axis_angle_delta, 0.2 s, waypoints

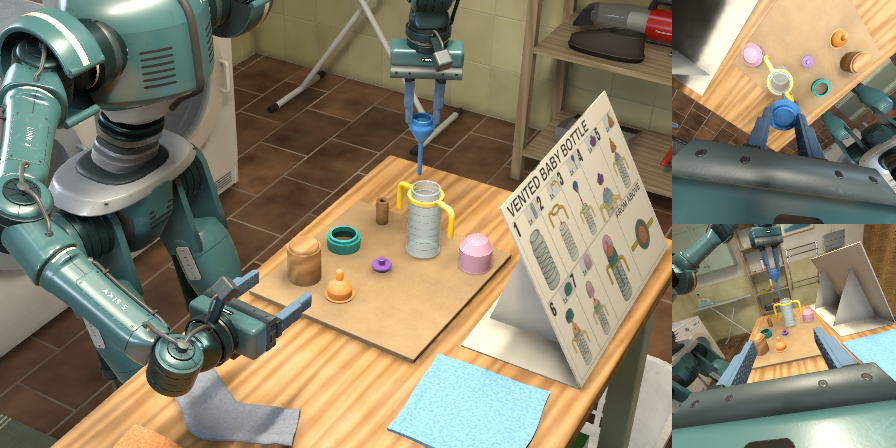R 523 -278 1051, 1 100 -7, 100 -1 -1, 80. L 513 127 1144, -1 -1 -100, -85 -52 2, 32. Base. Camera 1260 -1218 1951, -47 69 -55, 83 56 0

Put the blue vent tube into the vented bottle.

right position: 0.0 0.0 0.0
left position: 1.9 -0.6 -0.7; rotation: 0.20 -0.35 -0.91 1.5; gripper: 0.0
base: 0.0 0.0 0.0
